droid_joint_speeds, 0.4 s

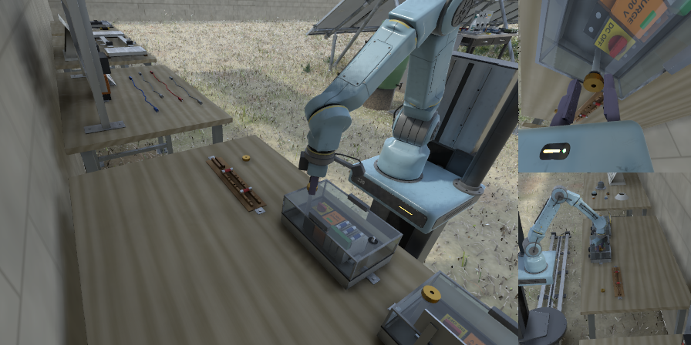R joints -18 29 -17 109 -3 52 25, 530 47 110, 0 -1 -100, 67 74 -1, 36. Torso joints 508. Base. Camera 954 437 524, -46 -69 -56, -85 53 5

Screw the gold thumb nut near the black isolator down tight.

[0.40, -0.10, 0.57, 0.12, -0.35, -0.09, -1.71, 0.50, 0.000, 0.000, 0.000, 0.000]
